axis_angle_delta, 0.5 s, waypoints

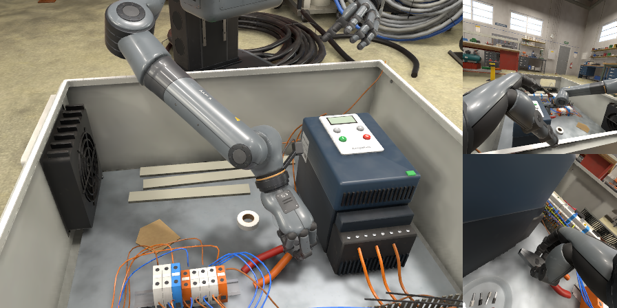R 663 -298 42, 2 6 -100, 99 -13 1, 22, tips 17 25 123, 25 62 124, 6 65 124, -14 43 56. L 437 17 341, -5 -82 -56, -86 33 -40, 96, tips 17 13 122, 29 -106 124, 6 -107 125, -18 -107 121. Camera 1003 -712 664, -64 47 -60, 59 80 0

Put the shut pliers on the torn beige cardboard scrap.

right position: -6.5 -3.7 0.7; rotation: 0.03 0.00 -1.00 30.9; gripper: 0.8; thumb: 0.7 3.8 -1.5; index: -0.2 -2.0 -0.8; middle: 0.0 -1.7 -0.8; ring: 0.0 0.0 0.0
left position: 0.0 0.0 0.0
